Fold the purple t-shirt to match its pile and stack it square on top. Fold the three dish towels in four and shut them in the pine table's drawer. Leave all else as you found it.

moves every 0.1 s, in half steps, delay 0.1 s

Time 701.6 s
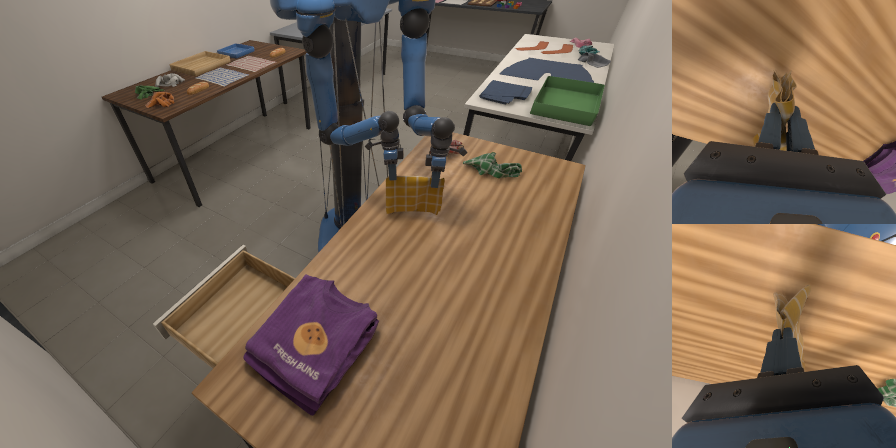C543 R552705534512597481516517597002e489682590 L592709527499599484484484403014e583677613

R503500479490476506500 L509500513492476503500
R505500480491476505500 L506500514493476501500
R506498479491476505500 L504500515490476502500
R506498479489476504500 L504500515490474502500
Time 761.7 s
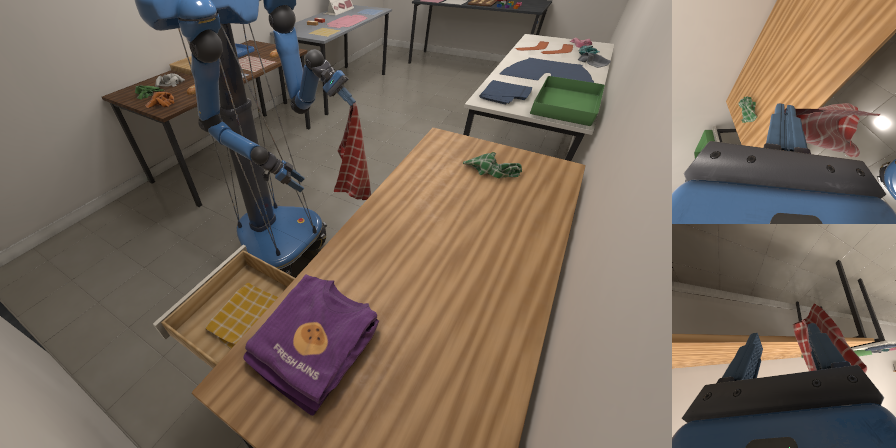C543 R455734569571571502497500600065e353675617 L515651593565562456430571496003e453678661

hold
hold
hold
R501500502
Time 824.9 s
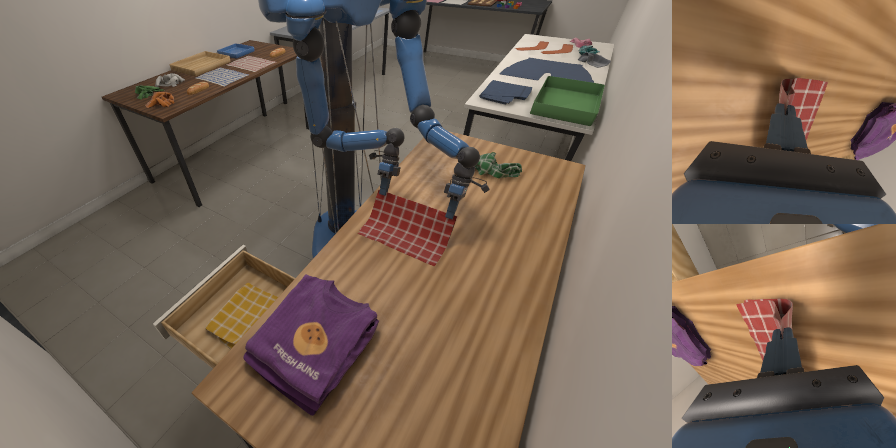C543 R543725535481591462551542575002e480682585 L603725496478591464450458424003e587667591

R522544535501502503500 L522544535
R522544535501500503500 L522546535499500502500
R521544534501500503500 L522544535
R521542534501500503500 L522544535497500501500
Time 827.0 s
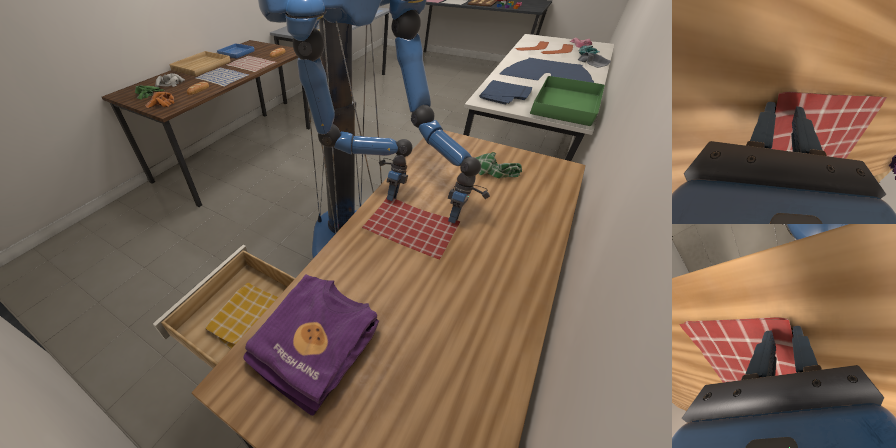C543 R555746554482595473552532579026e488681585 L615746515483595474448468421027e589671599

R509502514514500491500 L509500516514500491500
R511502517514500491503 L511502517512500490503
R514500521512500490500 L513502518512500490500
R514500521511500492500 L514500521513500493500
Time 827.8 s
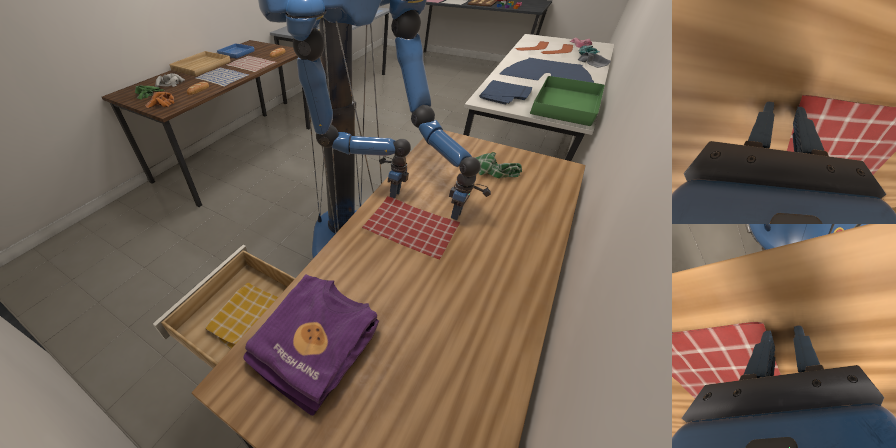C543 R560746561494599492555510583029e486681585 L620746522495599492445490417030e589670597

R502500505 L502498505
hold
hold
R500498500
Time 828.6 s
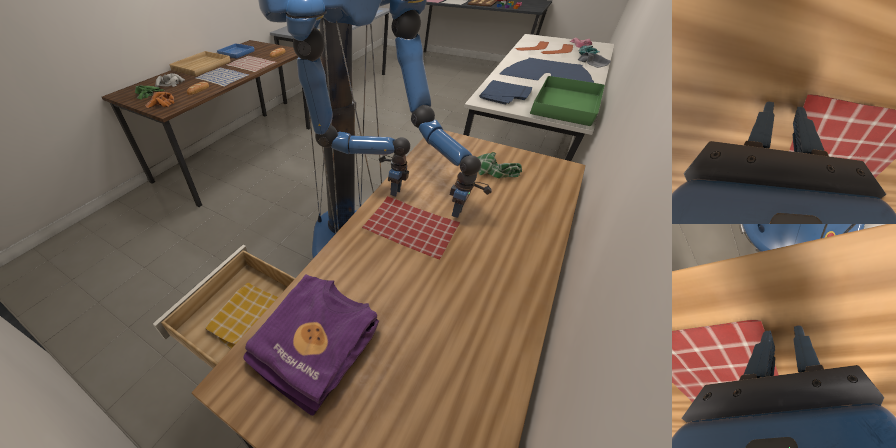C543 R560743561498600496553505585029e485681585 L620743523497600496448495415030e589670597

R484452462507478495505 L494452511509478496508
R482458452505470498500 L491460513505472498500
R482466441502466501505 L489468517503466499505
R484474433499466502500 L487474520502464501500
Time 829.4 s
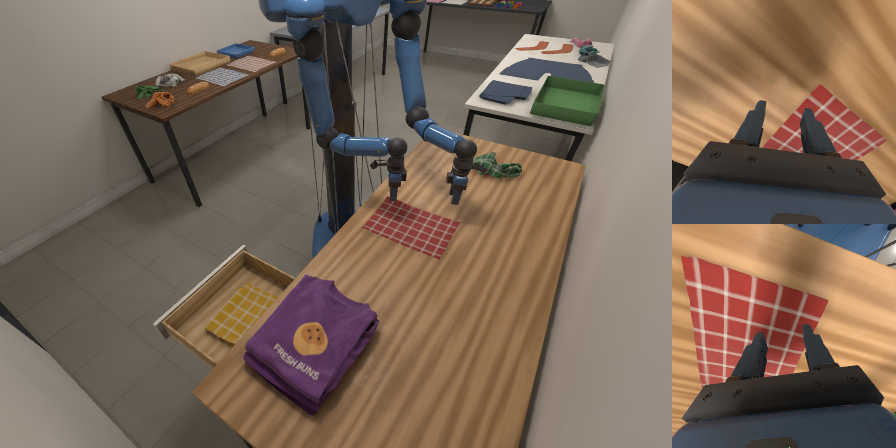C543 R554729536501600501509499600055e486681580 L616729530500600500491500400055e585674603

R495494441497464501505 L473494513500464500505
R499496443500464500500 L471496512502466501500
R501496442500464500505 L468498508502466501505
R504496446499464502500 L465498506500464500500
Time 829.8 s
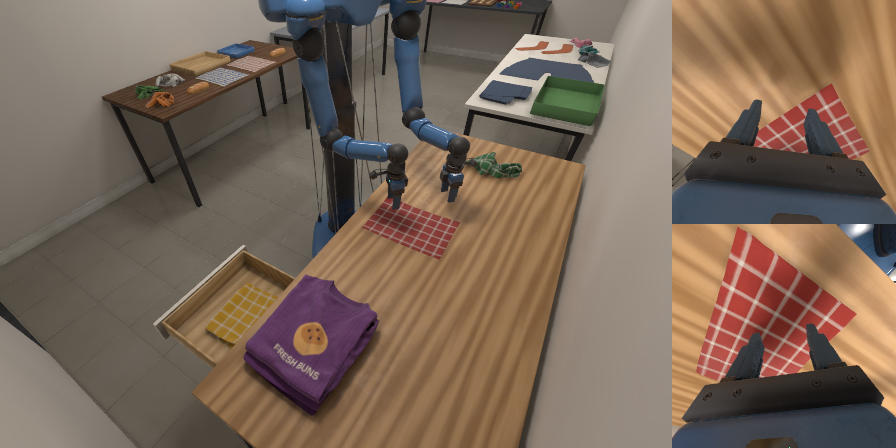C543 R553728521501600500478500598066e492679572 L608728533500600501522501402066e581676608

R506496446497466501505 L463496505500464500505
R507496449498466499500 L463498505500466500500
R507498452500464500505 L464498504500466500505
R508500455500464500500 L462500503500464500500
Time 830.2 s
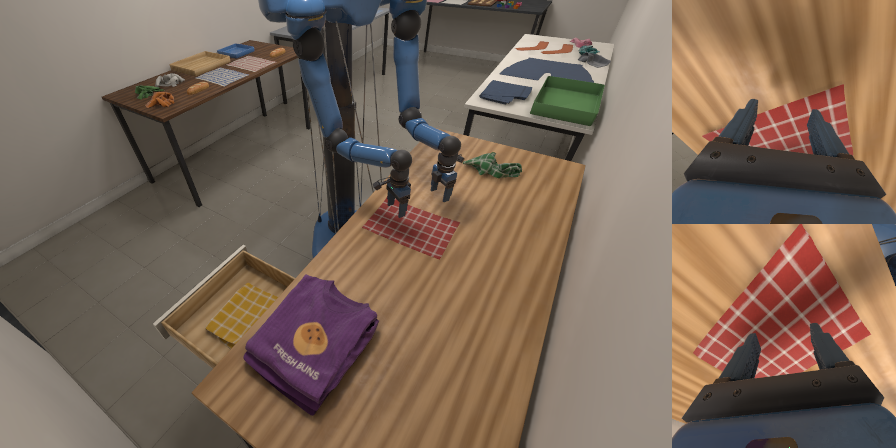C543 R554727510500600500452500588076e497676565 L600727534500600500548500412076e578677610

R511502458498466499505 L462502500500464500505
R510502460498466499500 L460504495500466500500
R511504463500464500505 L457504491499466502505
R512506464499464502500 L456506490499464502500
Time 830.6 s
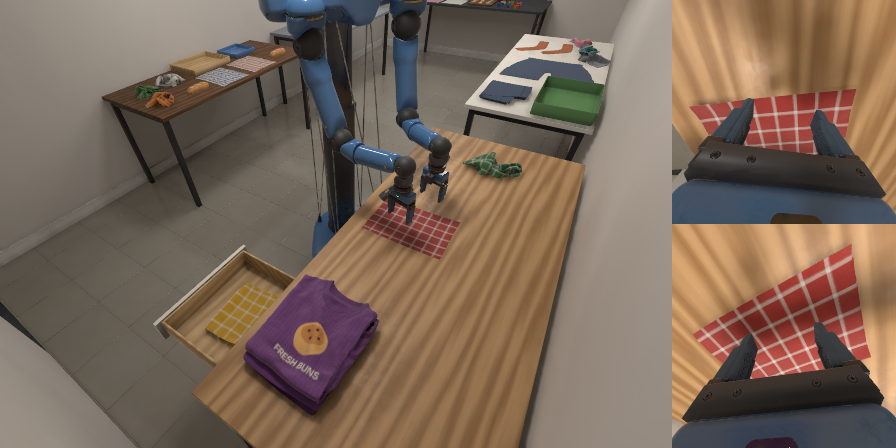C543 R557728501500600500430500571086e502673558 L591728533500600500570500429086e575678611

R513508466497466501500 L456508488500466500500
R510506476500474500500 L465506488500474500500
R508504484500482500500 L477504492500482500500
R504502493 L488502496
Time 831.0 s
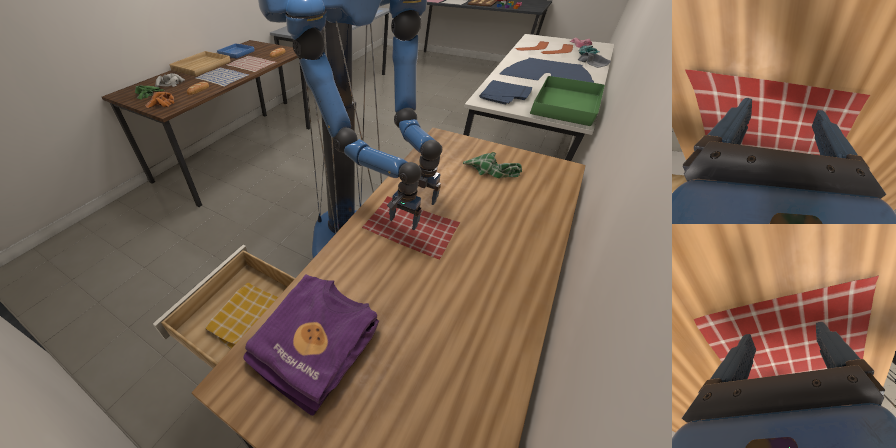C543 R559730495500600500417500557086e505670554 L584730531500600500583500444086e573678610

R501498498498498499503 L496500498499498502503
hold
L499500502500500500500
hold
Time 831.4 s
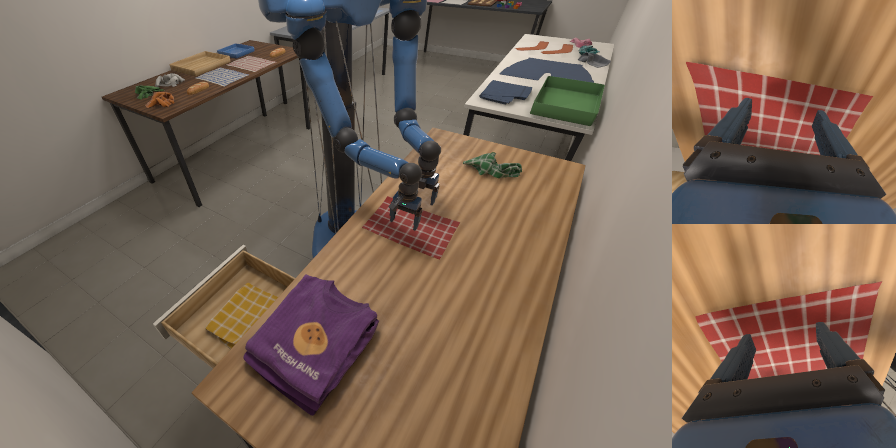C543 R559729494500600499416500554089e505670554 L583730531500600500584500446089e573677610

hold
hold
R500512500 L501512498
R500526500502500501505 L501524498
R501538498 L502536496
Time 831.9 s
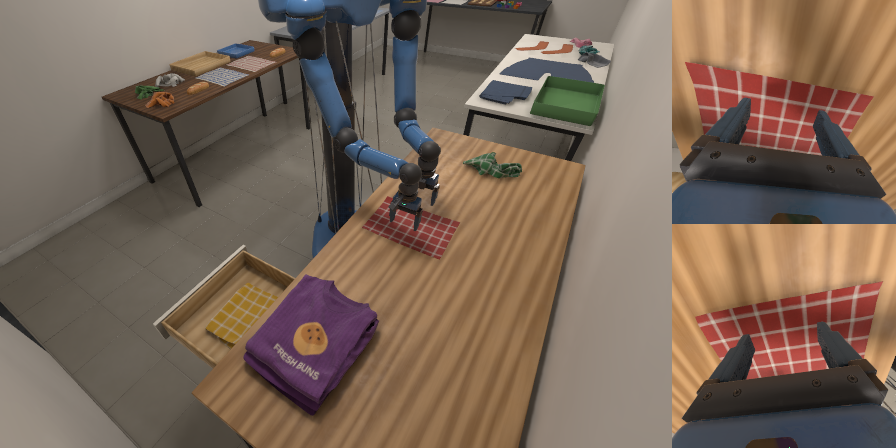C543 R559731494500600499416500555089e505670554 L583731531500600500584500446089e573677610

R503548499501502498500 L502546496
R500552500 L501550498
R500550500500500500500 L500548500
R500538500 L500538500
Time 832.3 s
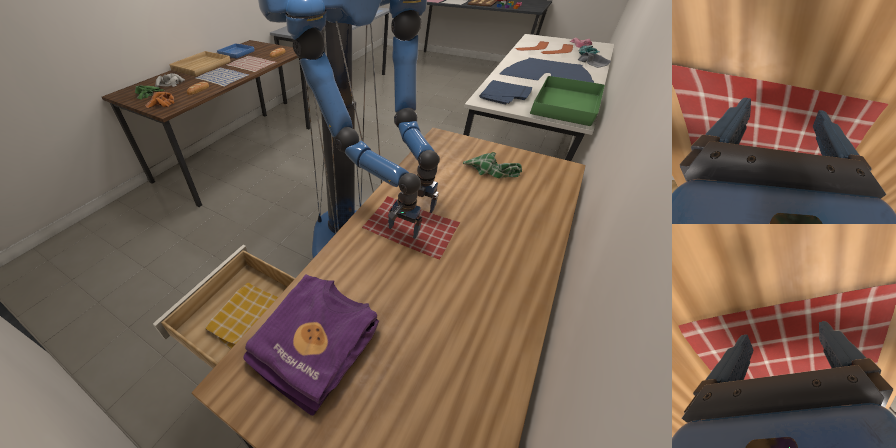C543 R559741494500600501417500555094e506669552 L583741530500600500584500446089e573677609

R500524500 L500526500
R499512502 L500512500
hold
hold
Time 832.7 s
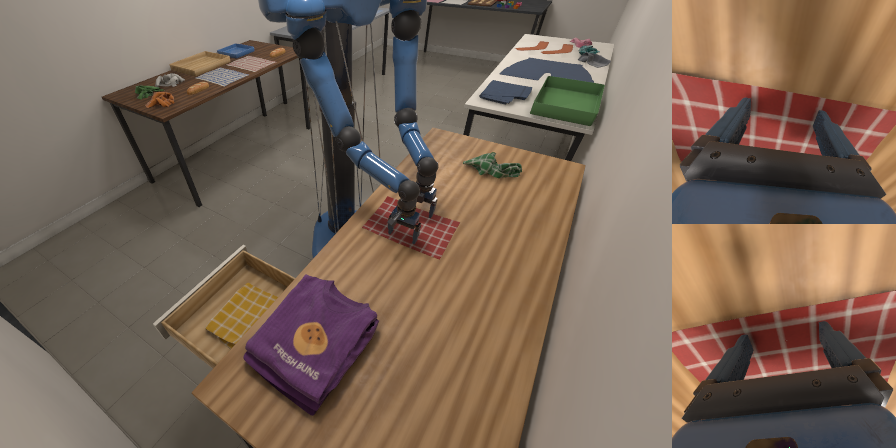C543 R559747494500600501417500555094e507668551 L583747530500600500584500446089e573677608

L499500502
hold
hold
R500502500 L500500500
R500504500 L500504500
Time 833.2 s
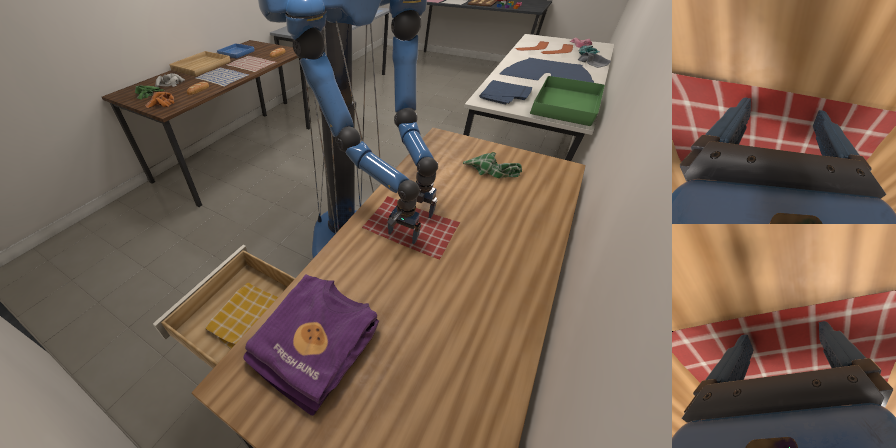C543 R559747494500600501417500555094e507668551 L583747530500600500584500446089e573677609

L500506500
R500502500 L500508500
R500504500 L500508500
R500504500
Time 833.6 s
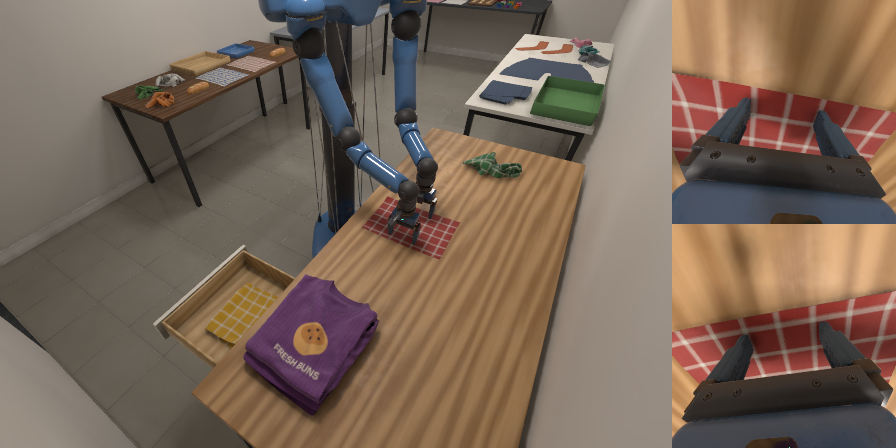C543 R559748494500600500417500555094e508667551 L583748530500600500584500446089e573677608

R500506500500500500492 L500508500500500500494
hold
R500506500
R500508500500500500504
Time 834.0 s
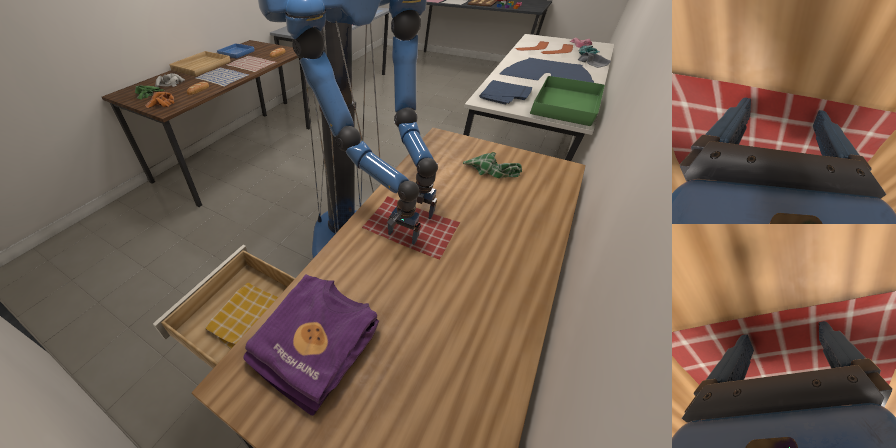C543 R559748494500600500417500555087e508667551 L583748530500600500584500445084e573677608

hold
hold
R500506500503500499495 L502508501502500501494
hold
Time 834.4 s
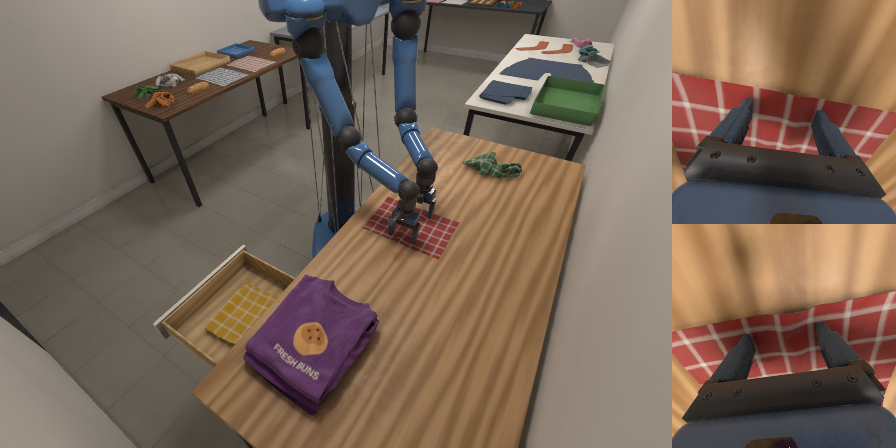C543 R559748494500600500417500555087e508667551 L583748530500600500584500445078e573677608

R500508500
R500508500500500500500
hold
hold
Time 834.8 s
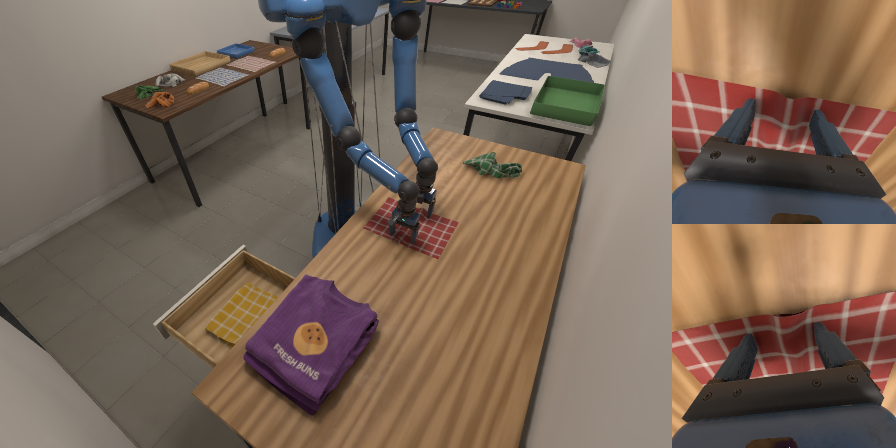C543 R559748494500600500417500555081e508667550 L583748530500600500584500445077e573677608

R500506500500500500493 L499508502500500500494
hold
R499508502
hold
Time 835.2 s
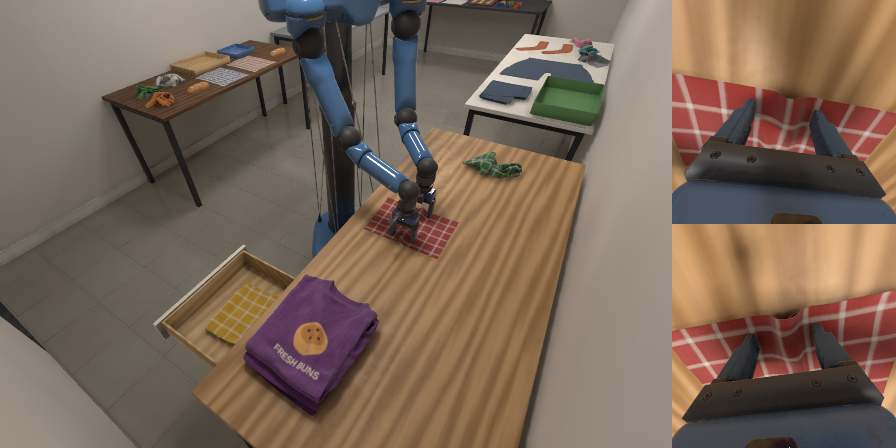C543 R559748494500600500417500555075e508667551 L583748530500600500584500445077e573677608

hold
hold
R500508500503500499494 L502508501502500501495
hold
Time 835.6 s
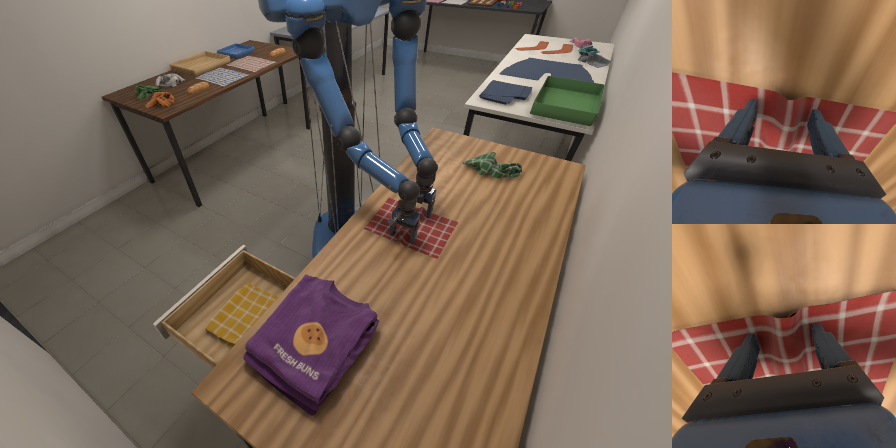C543 R559748494500600500417500555075e508667551 L583748530500600500584500445067e573677608

R499510502
hold
R499508502
hold
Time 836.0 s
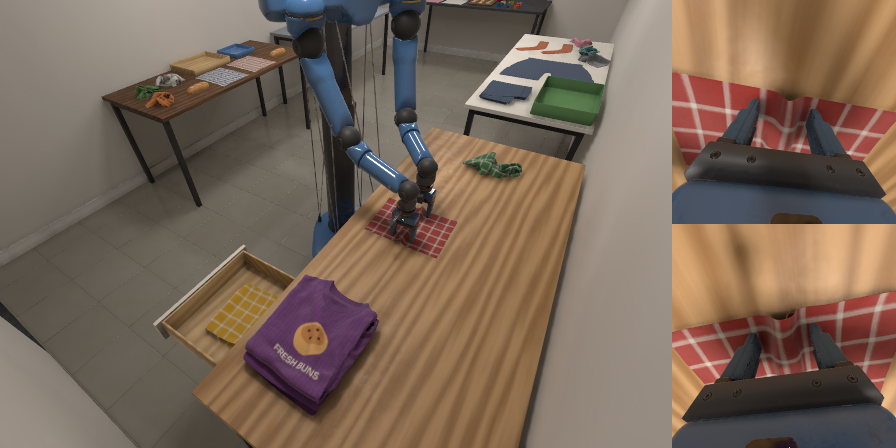C543 R559748494500600500417500555069e508667551 L583748530500600500584500445067e573677608

R500508500500500500494 L501510503500500500494
hold
L501508503
hold
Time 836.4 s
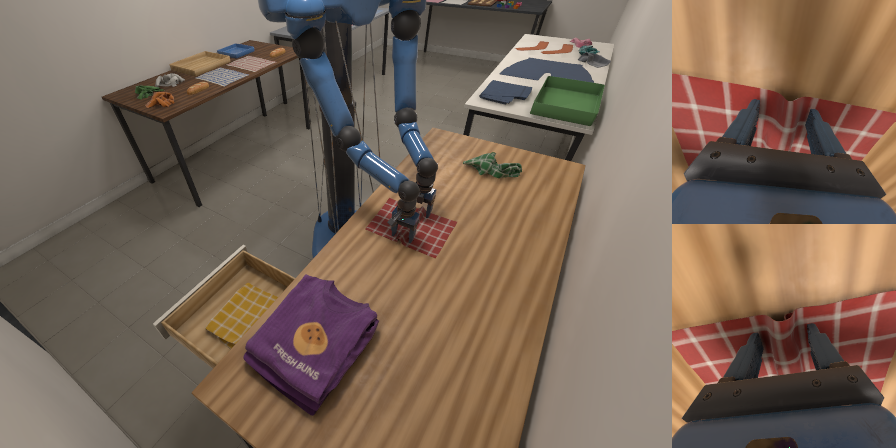C543 R559748494500600500417500555063e508667551 L583748530500600499584500445061e573677608

hold
hold
R500508500503500499494 L502508501503500499494
hold
hold
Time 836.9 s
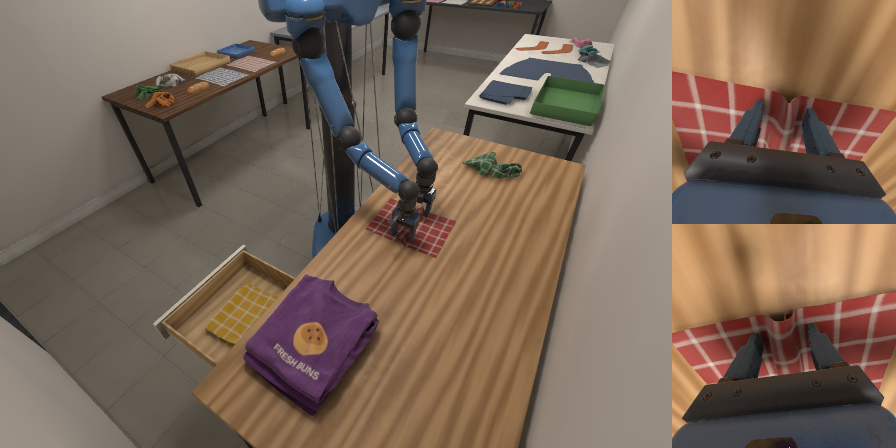C543 R559748494500600500417500555063e508667550 L583748530500600500584500445055e573677608

hold
hold
hold
R499508502500500500493 L500510500500500500494
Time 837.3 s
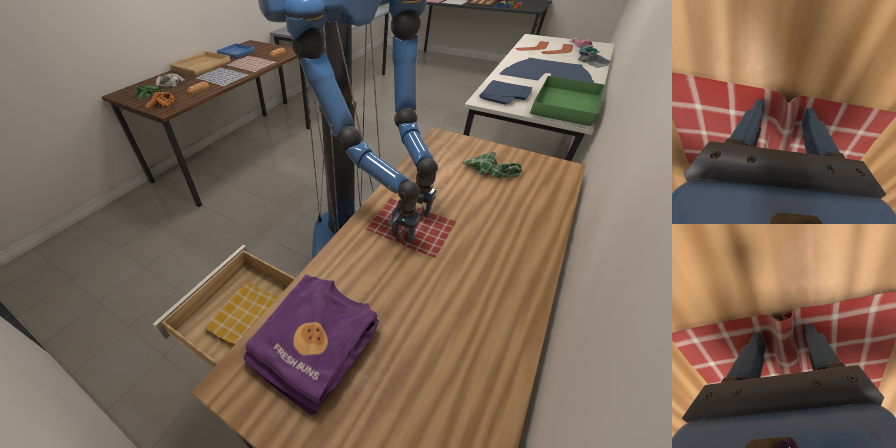C543 R559748494500600500417500555058e508667550 L583748530500600500584500445055e573677608

L500508500
hold
hold
R500508500503500499494 L502508501500500500494
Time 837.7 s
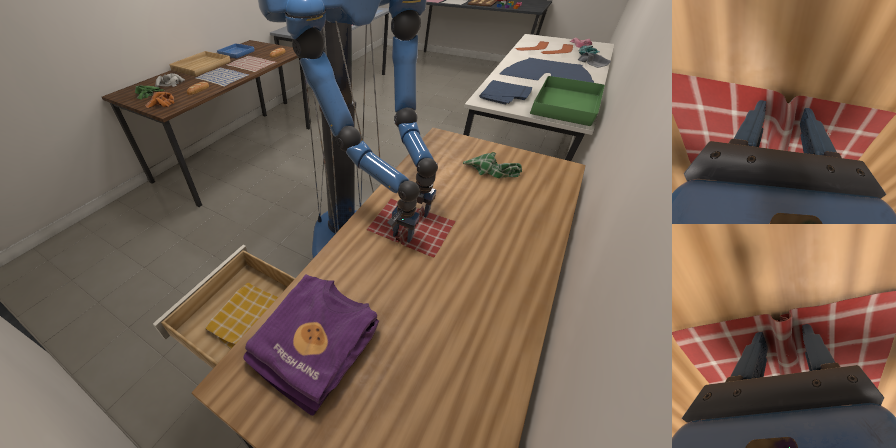C543 R559748494500600500417500555051e508667551 L583748530500600500584500446050e573677608

hold
hold
R497508501500500500500
R497506501500500500494 L501508503502500501494
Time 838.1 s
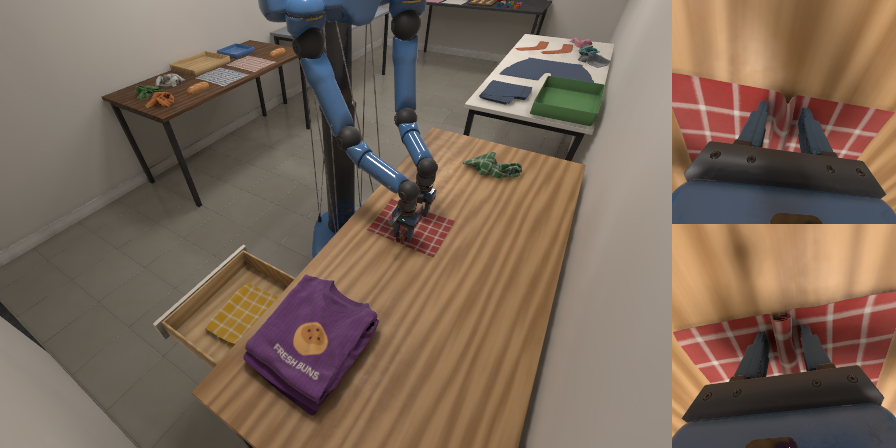C543 R559748494500600500417500555045e508667550 L583748530500600500584500445044e573677608

hold
R500508500
L499510502
R500508500500500500494 L499510502500500500494
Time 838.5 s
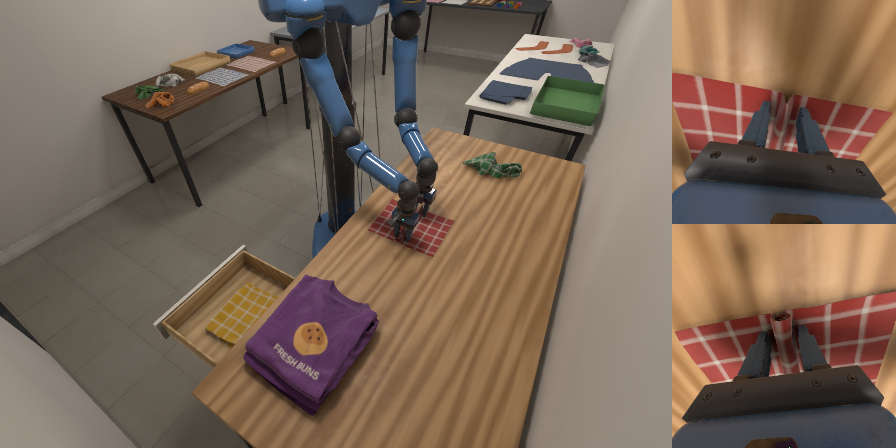C543 R559748494500600500417500555040e508667551 L583748530500600500584500446039e573677608

hold
hold
L502508501
R500508500503500499494 L502510501503500499494
hold
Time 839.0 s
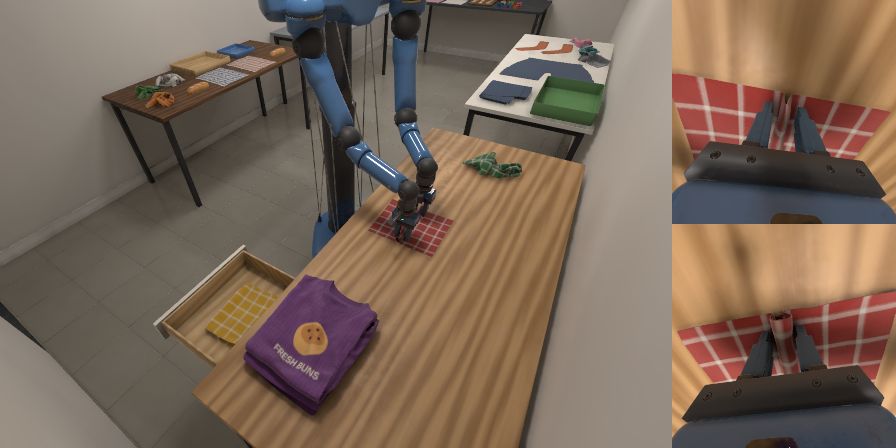C543 R559748494500600500417500555034e508667551 L583748530500600499584500445033e573677608

hold
L501508503
R500506500500500500493 L501508503500500500494
hold
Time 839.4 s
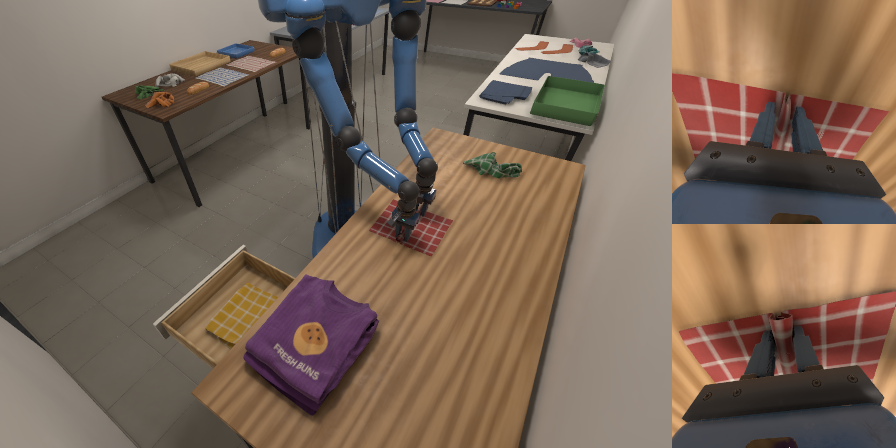C543 R559748494500600500417500555023e508667550 L583748530500600500584500445022e573677608

R499508502
hold
R499508502502500501493 L500510500502500501493
hold
L501508503
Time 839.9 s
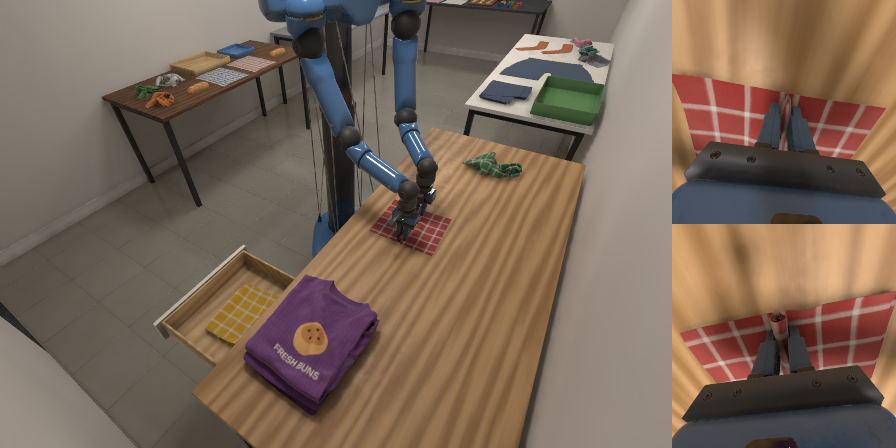C543 R559748494500600500417500555018e508667551 L583748530500600500584500446016e573677608

hold
R500508500501500498492 L502508501500500500495
hold
R497506501
hold
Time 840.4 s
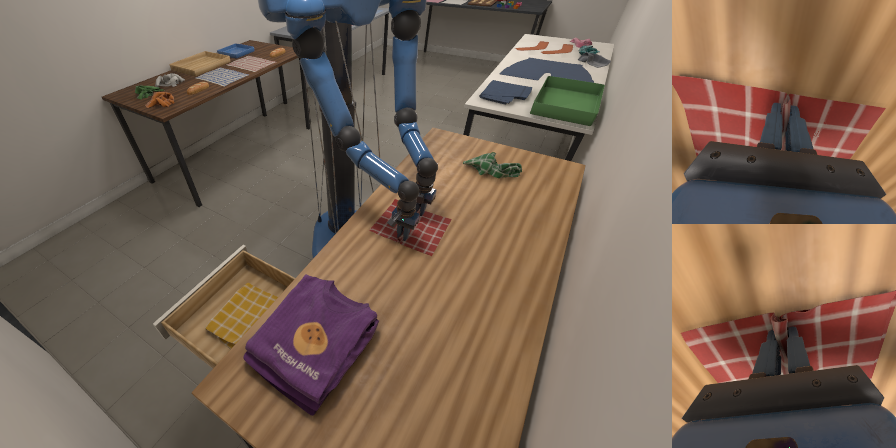C543 R560748494501600500417501555015e508667551 L583748530500600500584500445012e573677608

R499508502502500501493 L501508503502500501495
hold
hold
hold
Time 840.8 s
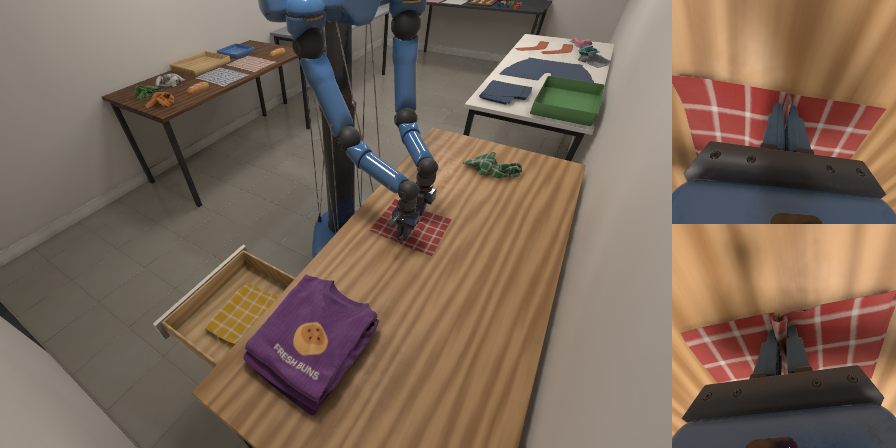C543 R560748494500600500417500555014e508667551 L583748530499600500584500445008e573677608

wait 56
R497494501 L499496502501500498500
R497480501501500498500 L499482502499500497500
R498464499497498496500 L500464500497500496500
R500452500497498496500 L500452500498500495500
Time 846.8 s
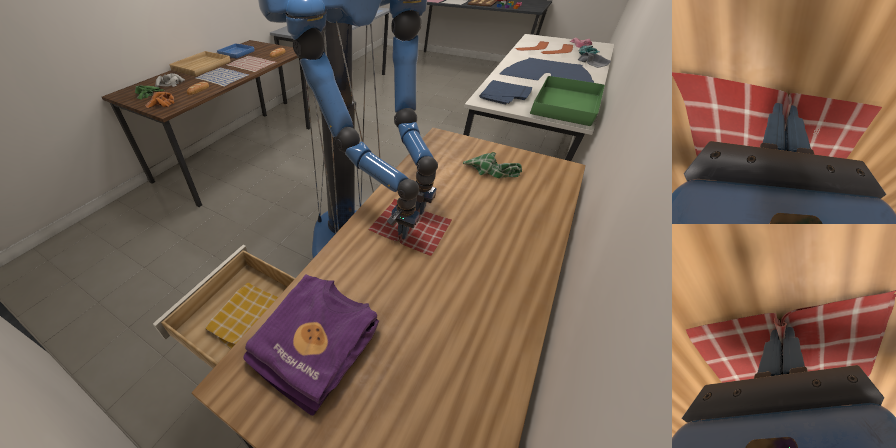C543 R559745494501600500417501555007e507668552 L583745530501600499584499445008e573677609

R500446500497500496500 L499446502498500495500
R500446500497500496500 L499446502498500495500
R500446500497500494500 L500446500497500494500
R501446498494500490500 L500446500494502490500
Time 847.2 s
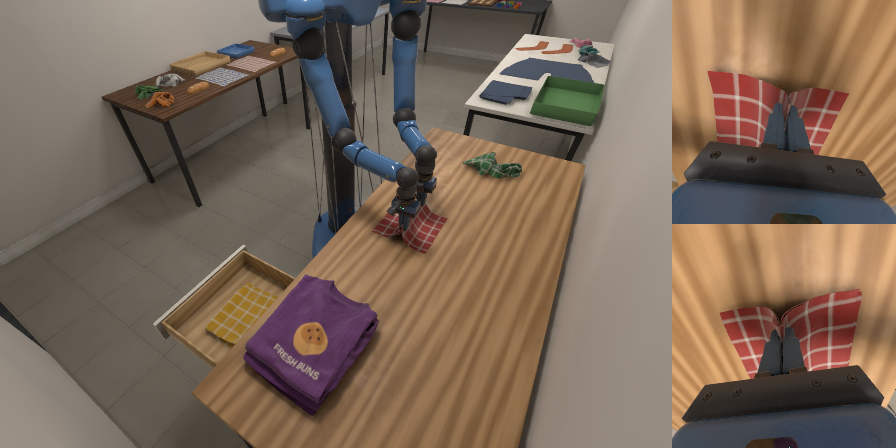C543 R559733494505600497416505554007e504671555 L583733530505600497584494445008e572678611

R501444498492500489500 L500444500492502489500
R500444500494500490500 L499442502492500489500
R499448502492500489500 L499448502493498487500
R497454501492502489500 L500456500495500488500
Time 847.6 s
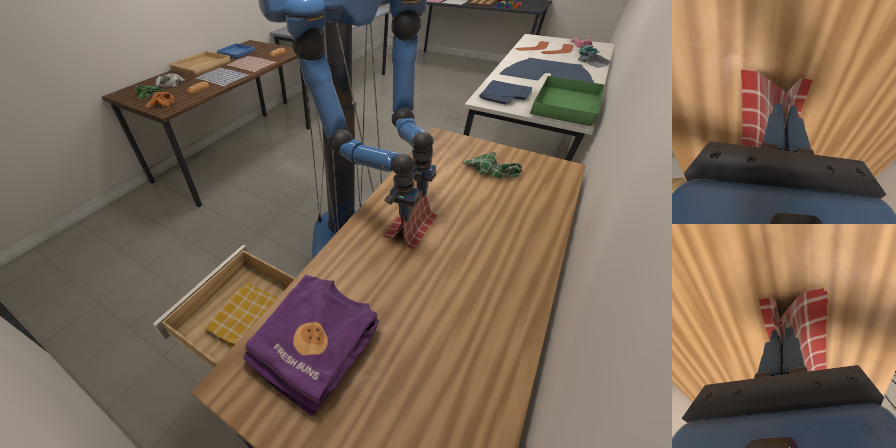C543 R560719494514599491417517554007e499674559 L583719530515598491582483446008e571679614

R495464504494508490500 L503464499493508492500
R494472508495514493500 L505472498492516494500
R490478515497518494500 L509478500494520494500
R487478520497520494500 L511480501494520494500
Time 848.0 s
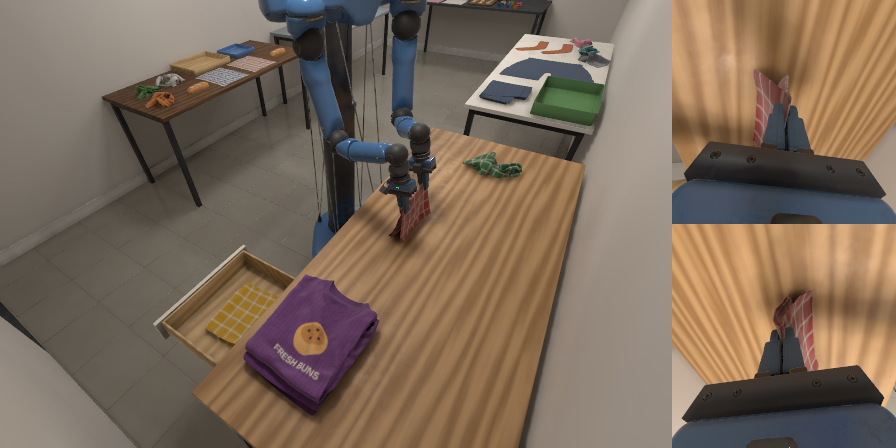C543 R558712496520597485424524561007e496676563 L584713530519597484575475439008e570679616

R485482524495520493500 L512482502494520494500
R484486526495520493500 L512484502494520494500
R487490525497520494500 L511488501494520494500
R489492521497520494500 L510492498496520495500
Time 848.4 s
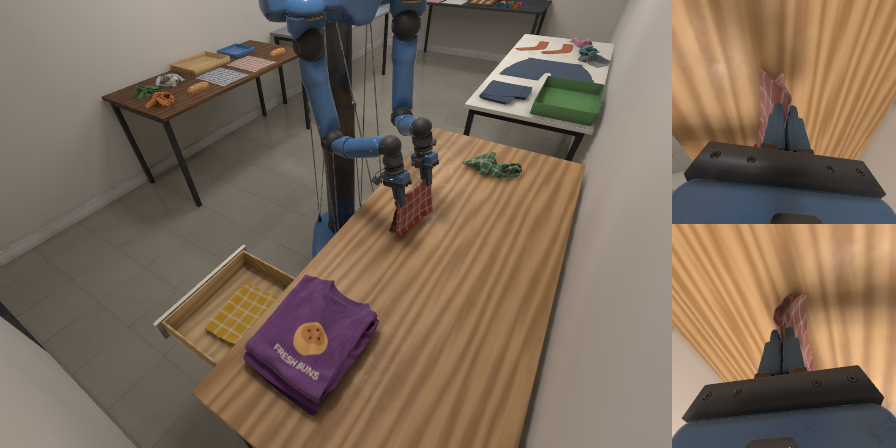C543 R555709501522595479435530569007e492678568 L586709530519595477565470431008e571680618

R489494521496520495500 L508494498495520497500
R491496522497520496500 L508494498494522499500
R490496524497520496500 L509496500495522497500
R490496524496520495500 L507496499495520497500
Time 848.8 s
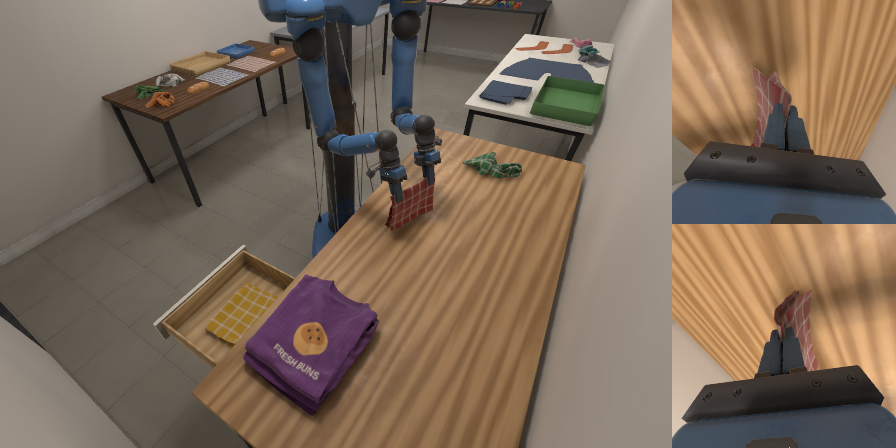C543 R553708506522594474447534578007e488680574 L588708530517594470552466422008e571681621

R492498519497516496500 L505498498496516498500
R495498513498512499500 L504500497496510498500
R497500505498506499500 L501500498498506499500
hold
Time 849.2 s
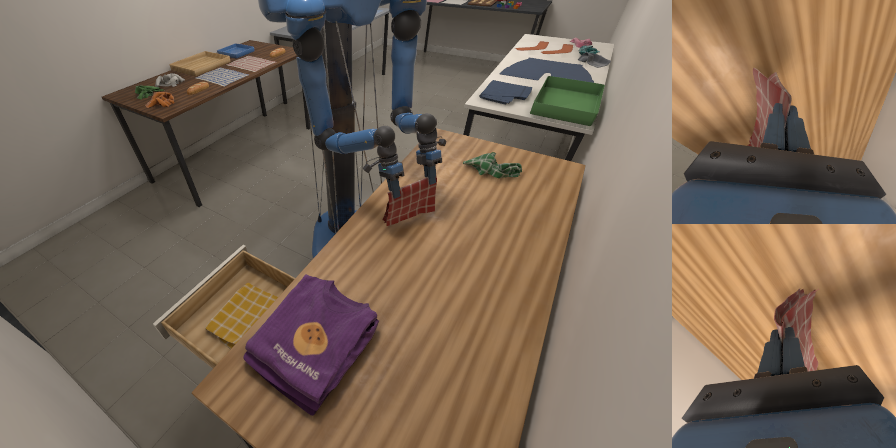C543 R551707509520593469457537583007e485681578 L589708529515593466543463418007e571681624

R500500500
hold
hold
hold
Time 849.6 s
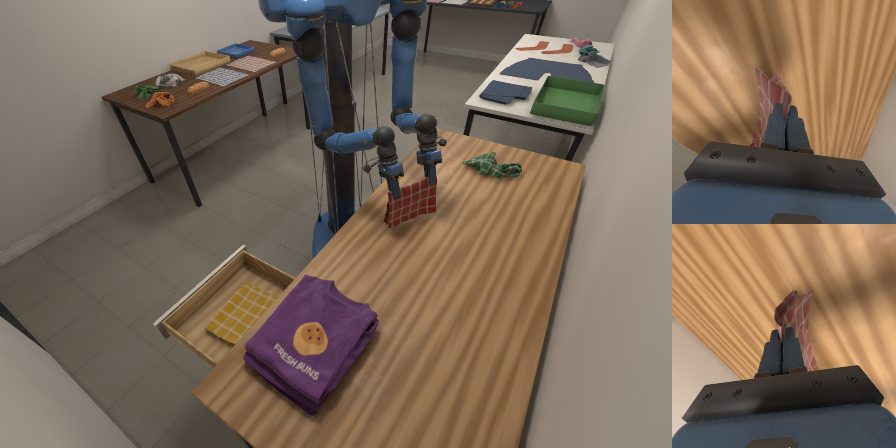C543 R551707509521593469457537582007e484681578 L589708529515593466543463418007e571681624

hold
hold
hold
hold
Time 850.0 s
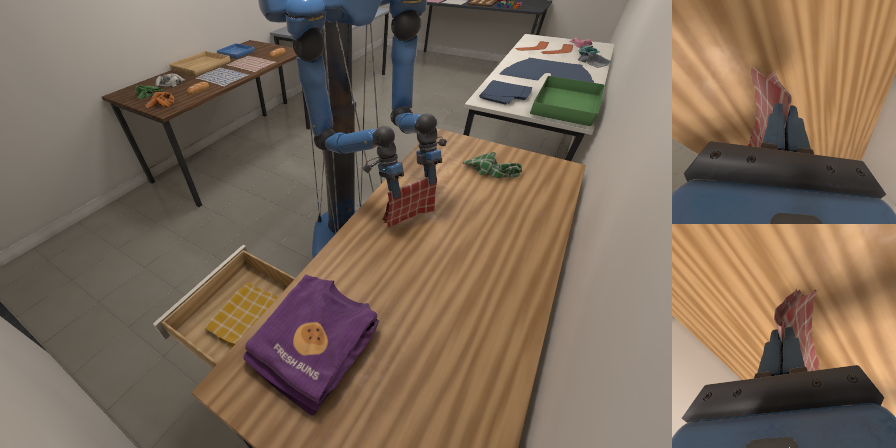C543 R551707509521593469457537582007e484681578 L589708529515593466543463418007e571681624

hold
hold
hold
hold
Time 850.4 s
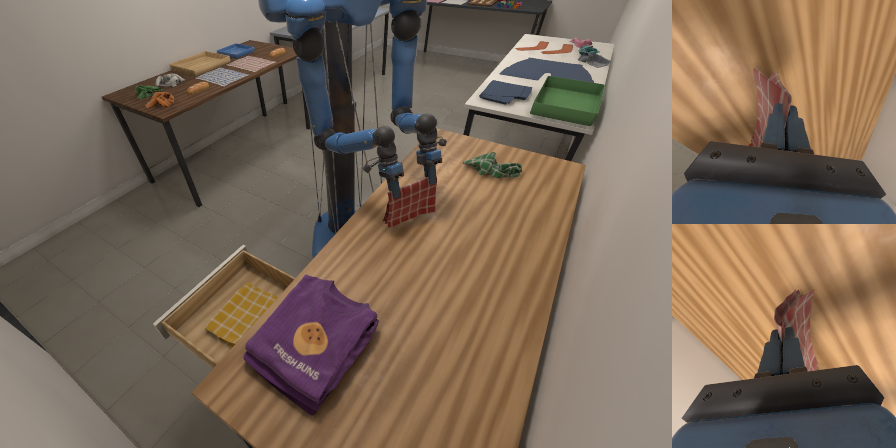C543 R551707509521593469457537582007e484681578 L589708529515593466543463418007e571681624

hold
hold
B499499501
B498496502
